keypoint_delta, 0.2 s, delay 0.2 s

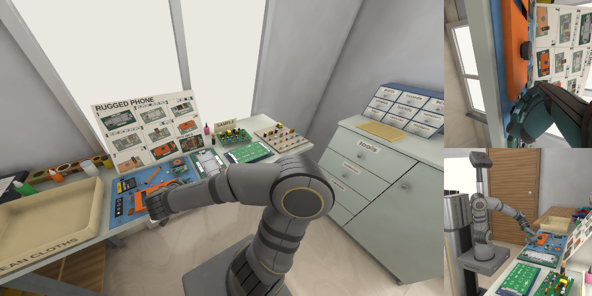R -116 489 353, 55 75 38, -56 0 83, 4, tips 14 26 90, 15 50 91, 6 37 58. Base. Camera 1351, 0 63 78, 100 0 0

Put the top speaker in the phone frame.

R528480516446541471452540464t500501499i500498499m500500500 B500500500
